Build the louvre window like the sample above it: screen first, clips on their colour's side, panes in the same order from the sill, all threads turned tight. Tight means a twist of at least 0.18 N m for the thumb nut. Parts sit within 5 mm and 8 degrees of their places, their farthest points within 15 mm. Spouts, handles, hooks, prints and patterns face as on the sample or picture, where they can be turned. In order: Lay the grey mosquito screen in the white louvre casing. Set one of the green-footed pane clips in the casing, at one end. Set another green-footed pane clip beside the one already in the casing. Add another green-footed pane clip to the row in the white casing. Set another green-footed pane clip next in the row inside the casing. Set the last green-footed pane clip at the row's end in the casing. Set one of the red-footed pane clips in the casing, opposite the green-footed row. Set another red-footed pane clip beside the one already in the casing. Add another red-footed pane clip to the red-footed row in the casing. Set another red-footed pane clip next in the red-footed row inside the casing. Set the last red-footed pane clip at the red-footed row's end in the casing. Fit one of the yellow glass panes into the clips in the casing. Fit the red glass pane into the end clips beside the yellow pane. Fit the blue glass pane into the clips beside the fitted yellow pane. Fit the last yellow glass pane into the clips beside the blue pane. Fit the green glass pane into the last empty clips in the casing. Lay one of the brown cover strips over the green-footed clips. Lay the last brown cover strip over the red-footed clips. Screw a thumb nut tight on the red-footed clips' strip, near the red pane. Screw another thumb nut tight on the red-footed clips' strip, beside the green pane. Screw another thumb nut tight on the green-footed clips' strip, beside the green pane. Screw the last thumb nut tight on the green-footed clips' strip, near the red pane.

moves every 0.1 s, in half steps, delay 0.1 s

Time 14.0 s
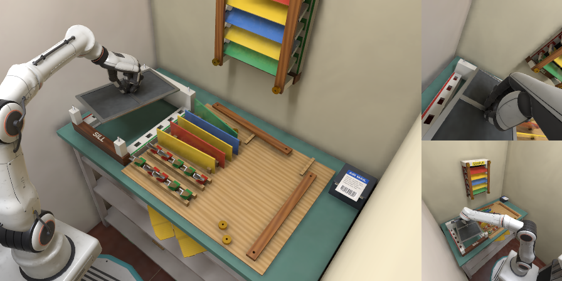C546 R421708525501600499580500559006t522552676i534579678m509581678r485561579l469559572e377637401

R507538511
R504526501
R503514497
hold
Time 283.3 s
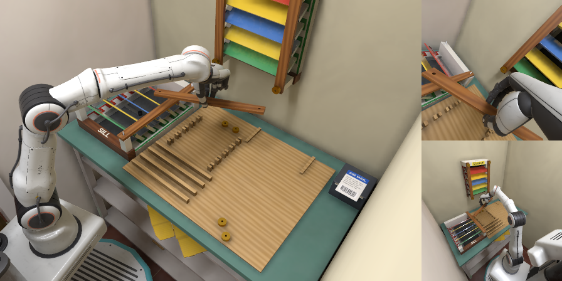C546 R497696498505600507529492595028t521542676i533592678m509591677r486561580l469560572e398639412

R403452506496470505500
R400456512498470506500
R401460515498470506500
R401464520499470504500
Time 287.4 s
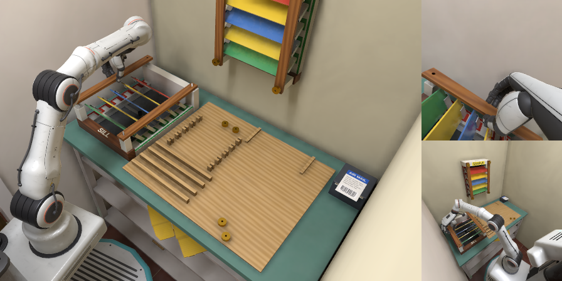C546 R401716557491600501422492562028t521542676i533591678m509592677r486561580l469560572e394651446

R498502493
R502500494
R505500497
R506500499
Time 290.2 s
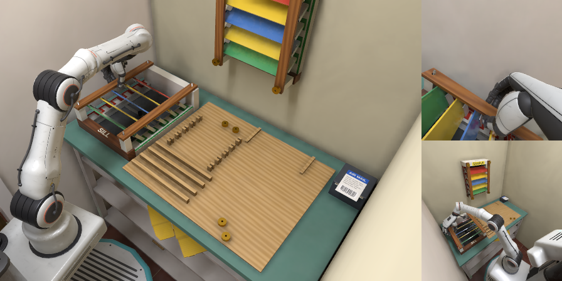C546 R400723557490600501422492562032t522540677i533593678m509593678r486561580l469560572e394651446

Rt500498500i500503500m500503500
Rt500496500i500503500m500503500
Rt500497500
Rt500498500r500497504l501497504
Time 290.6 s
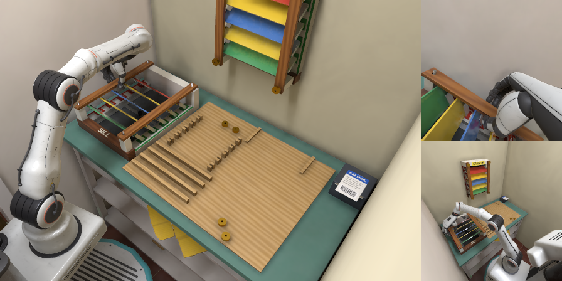C546 R400723557491600501422492562038t522537677i533596678m509596678r486561580l469560572e394651446

Rt500499500m500501500r500497509l500498504
Rr500499507l501497508
Ri500501500r500499504l501499504
Rr500500503
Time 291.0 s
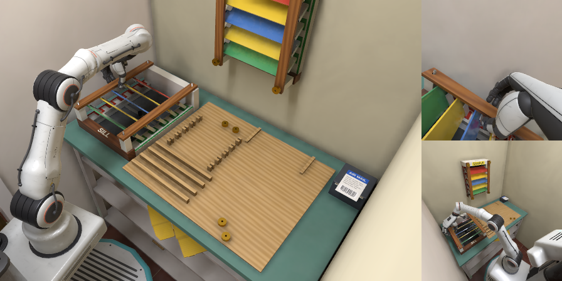C546 R400723557491600501422492562040t521536677i533597678m509597678r486558587l469556579e394651446

Rr500500503l500500502
Rr500500503
R501488498r500500503l500500502
R501468498r500500503l501500502
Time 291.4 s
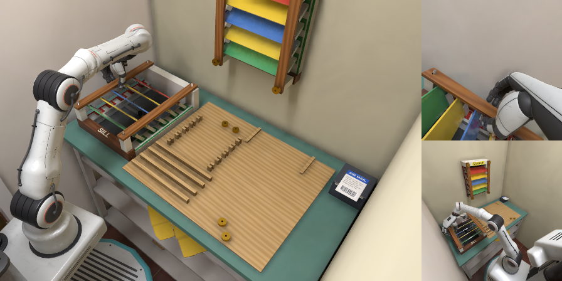C546 R400723557491600501422492562041t521536677i533598678m509597678r486558591l469556581e394651446

R510454490500506497500t500499500m500501500r500500502l501500502
R527452476500512497500r500499502l501500502
R550462461498518499500r500499501l501499502
R572474450498526499500
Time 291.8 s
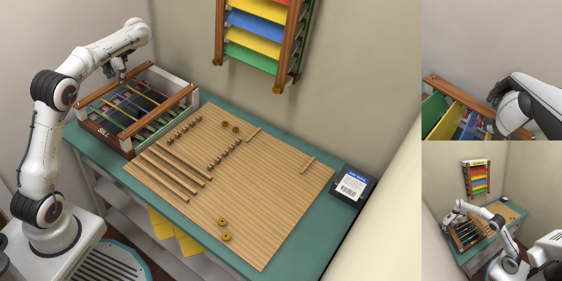C546 R405714553492600501426493567042t521535677i533598678m509598678r486557594l470556584e394648440

R585482443498530499500
R589488441498532499500
R592494443497534497500
R590498447497536497500
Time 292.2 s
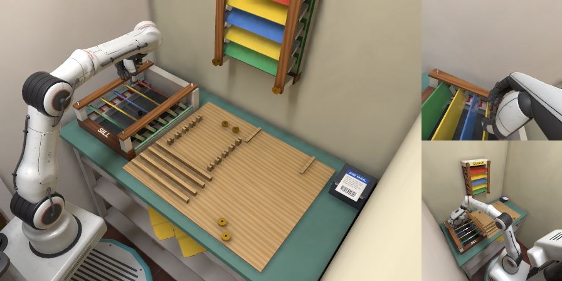C546 R424711542493600502444494583042t521535677i533598678m509598678r486557594l470555585e394643429

R590500449498536496500
R587502452498536496500
R588504455498538496500
R585506458498536496500
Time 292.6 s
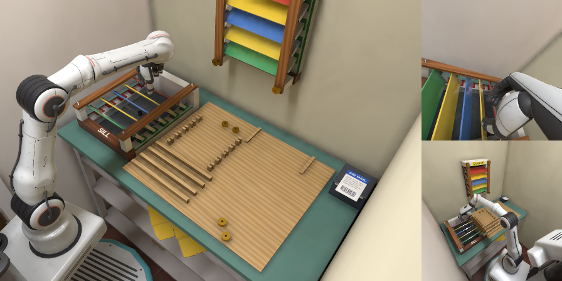C546 R442712533494600503466496594042t521535677i533598678m509598678r486557594l470555585e395641424

R587508460498536496500
R587510462499538494500
R585512466499536494500
R589514467499538494500
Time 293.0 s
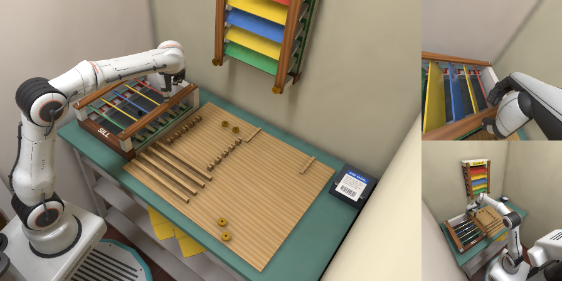C546 R461714524496600503494497600042t521535677i533598678m509598678r486557594l470555585e396640420

R592516469499538494500
R591518473499536494500
R594524479501536496500
R596528483501536496500
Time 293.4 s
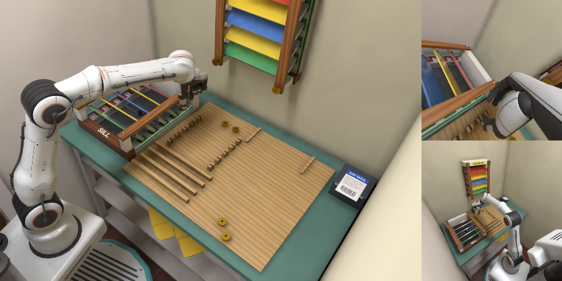C546 R484718517499600504525497597042t521535677i533598678m509598678r486557594l470555585e401642420

R600534488501536496500
R598538497501534496500
R592544507501532496500
R583546518501528496500
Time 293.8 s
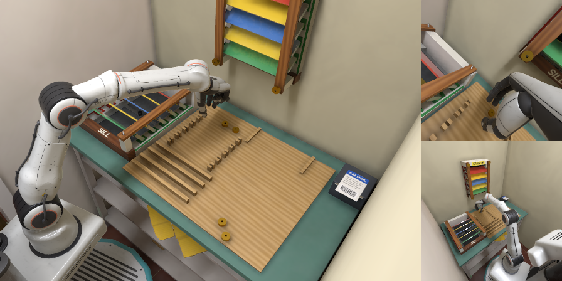C546 R503725515500600504548496588042t521535677i533598678m509598678r486557594l470555585e408646423

R561546523501520496500
R536546522501514496500
R515538517502508494500
R502528510
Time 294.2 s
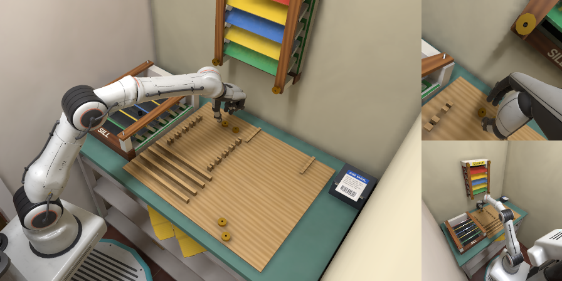C546 R518736520501600504562496578042t521535677i533598678m509598678r486557594l470555585e418653430

R497516503500500497500
hold
hold
hold
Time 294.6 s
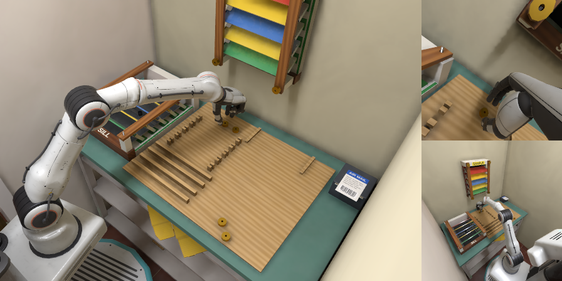C546 R519740521503600504563495578042t521535677i533598678m509598678r486557594l470555585e418654430

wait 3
R497498500
hold
R497498500
hold
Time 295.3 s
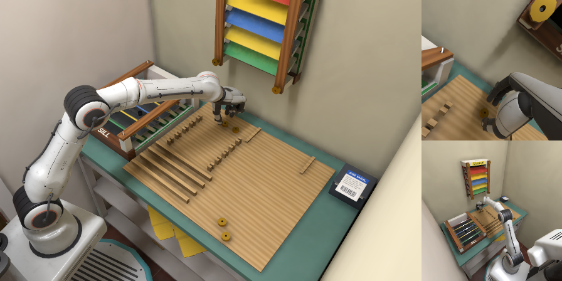C546 R518740521503600504563495578042t521535677i533598678m509598678r486557594l470555585e418654430

hold
R498512499
R498526499
R498532499
R498530499
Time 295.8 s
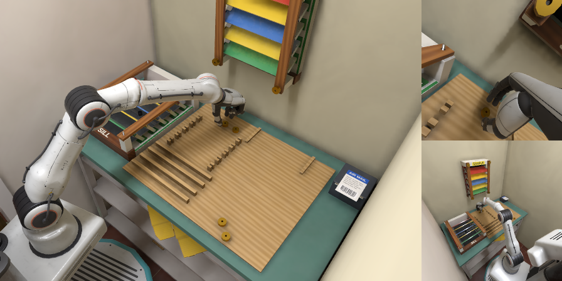C546 R518744521503600504563495578042t521535677i533598678m509598678r486557594l470555585e419654431

R498526499
R498516499
R500504497
hold
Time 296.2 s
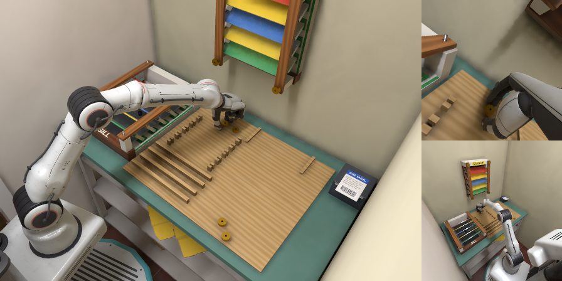C546 R518748521503600504563495578042t521535677i533598678m509598678r486557594l470555585e420655432

R498504499
hold
Rt500502500i500498500m500497500
R497500497t500503500i500499500m500499500r500500499l500500499
R497496497t500508498i500497499m500497499r500501496l500501497
Rt501514497i500494499m500494498r500500496l501500496
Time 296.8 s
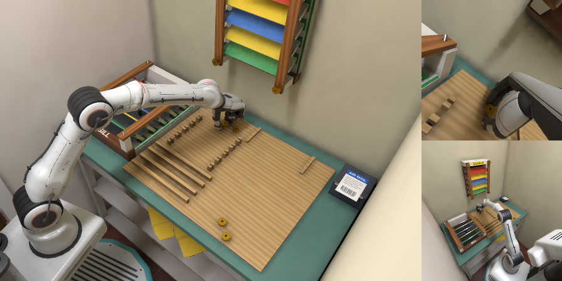C546 R518748521503600504563495578040t521536676i533597678m509597678r486557594l470555585e420655432

Rt501517496i499492498m500492497r500500496l501501496
Ri499493499r500500496l501501496
Rt500509498i499495499m499494499r500500496l501501496
Ri500495499r500501496
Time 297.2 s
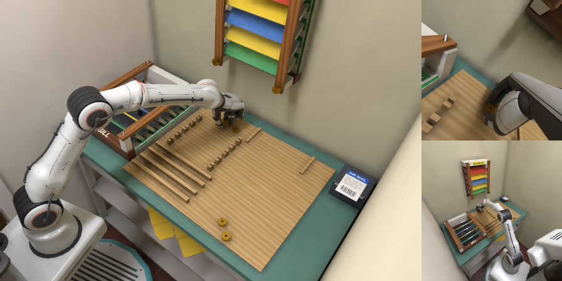C546 R518748521503600504562495578021t522549674i533590676m509592676r486557589l470556580e419655431

Rt501509498i500495499m500493499r500501496l500501497
Rt501510497i500495499m500493498r500501496l500501497
Rt501511497i499495499m500493498r500501496l500501497
Rt500512497i499494499m500492498r499501497l500501497
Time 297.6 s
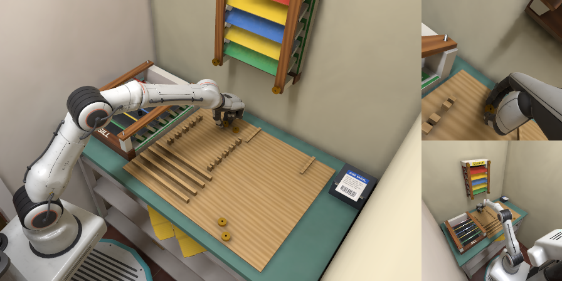C546 R518748521503600504562495578020t522549674i533589677m509591677r486558584l470558576e419655431

Rr499502498
R498494499r499502498l500501499
R498476499t501514496i499494499m499491497l500501499
R495454496500498500500
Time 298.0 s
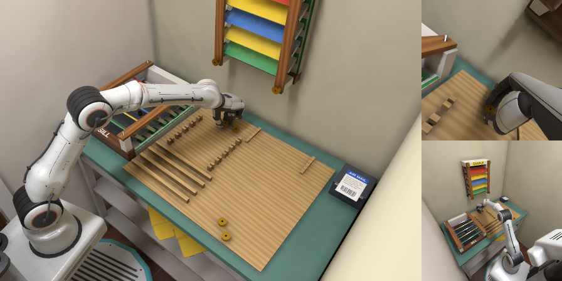C546 R518747521503600504562495578020t522548675i533588677m509590677r486560580l469559573e419655431

R482432488500494500500
R467422481500490500500
R444422480500488500500
R422428485500486500500
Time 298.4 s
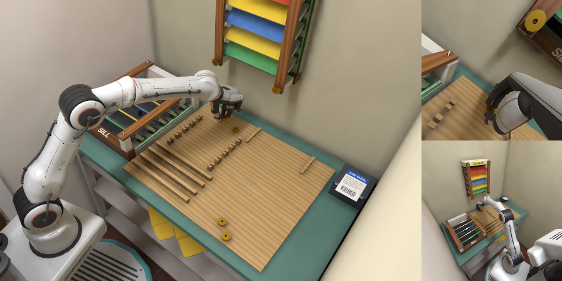C546 R513732518504600505558494581019t522548675i533588678m508590677r486560580l469560572e412648426

R406440498499484502500
R399448511499482502500
R397460525499480502500
R398464533497480503500
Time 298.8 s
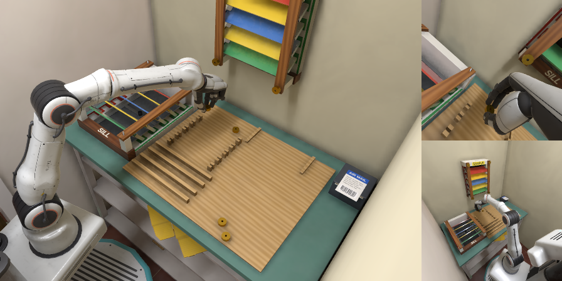C546 R493720518504600505548493588019t522548675i533588678m508590677r486560580l469560572e399641419

R402470542497480503500
R404474548500480503500
R405478554500478503500
R409480558500478503500
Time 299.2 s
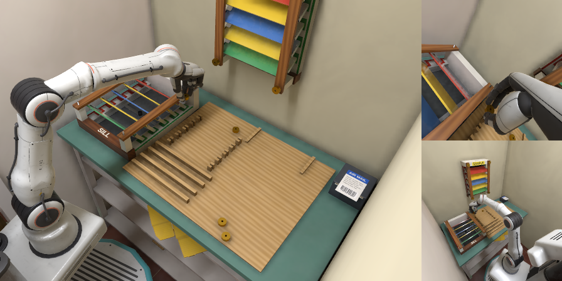C546 R474715527503600505536494593019t522548675i533588678m508590677r486560580l469560572e393639418

R413482563500480503500
R413484569500478503500
R420484574502478501500
R424486578502480501500
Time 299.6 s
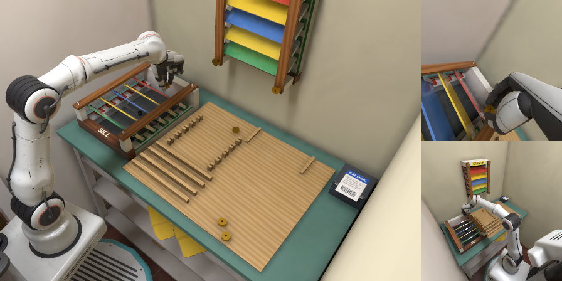C546 R454711540501600504520495598019t522548675i533588678m508590677r486560580l469560572e390639422

R429490581502480501500
R435492584502480501500
R439492592503482503500
R447492594503484503500
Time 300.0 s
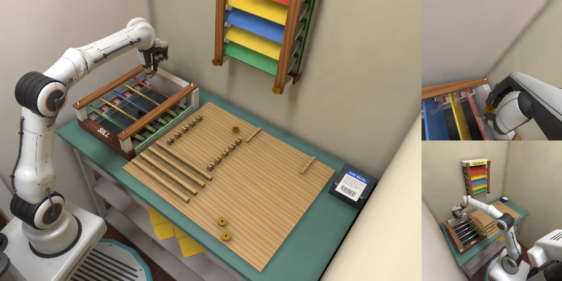C546 R438709558501600504504496600019t522548675i533588678m508590677r486560580l469560572e392643432

R458494597502484501500
R470498597502484501500
R486500587504488501500
R500502572504492501500
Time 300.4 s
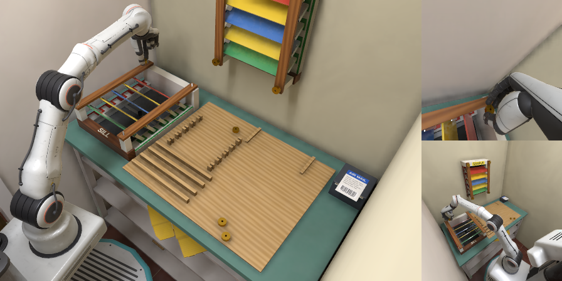C546 R428708580500600503492497600019t522548675i533588678m508590677r486560580l469560572e396655450

R508506553504492501500
R515516538t500514496i500493498m500491497r500501499
R515518523502498501500
R508518506
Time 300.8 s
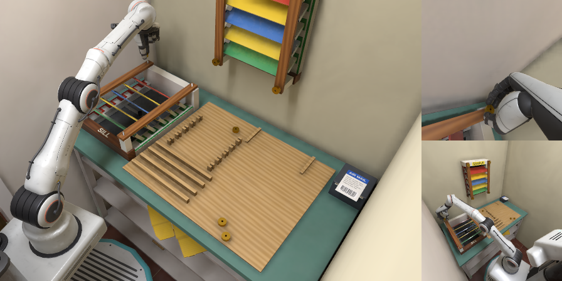C546 R429711593499600504486496599019t522548675i533587678m509590678r486560579l469560572e401674466

R503514500
R500504497
hold
hold
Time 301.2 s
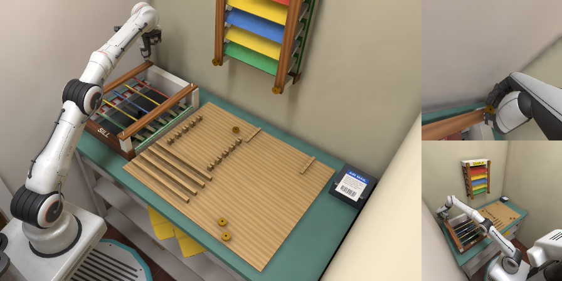C546 R430713594499600504486495599019t522548675i534587677m509590678r486561579l469560572e401673466

hold
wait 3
R503496497
hold
hold
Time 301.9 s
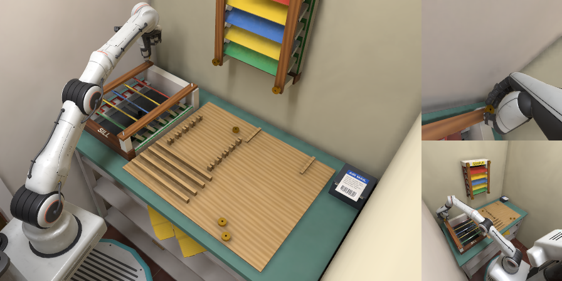C546 R430713594499600505486495599019t522548675i534587677m509590678r486561579l469560572e401673466

hold
R501502498
R501506498
R503508497500502500500
R501504496501504498500
